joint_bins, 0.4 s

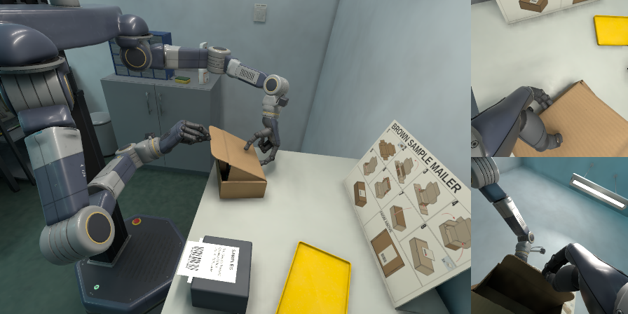R joints 47 43 -142 117 -87 -87 100, 379 -3 958, 92 27 -28, 27 7 96, 0, tips 14 48 122, 22 50 124, 5 52 125, -10 41 59, -21 40 53. L joints 23 85 -93 59 107 -76 46, 535 45 886, -63 -41 -66, -74 6 67, 59, tips 15 -10 124, 24 -85 125, 7 -85 125, -10 -40 66, -22 -39 59. Torso joints 521. Base. Camera 527 -619 1319, -7 82 -56, 99 13 6

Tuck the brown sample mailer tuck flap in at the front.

127 127 129 125 126 127 130 0 128 130 126 128 126 127 128 127 127 128 129 127 128 128 127 128 128 128 128 128 128 128 121 128 128 128 128 129 128 128 130 128 128 128 128 128 128 128 128 128 128 128
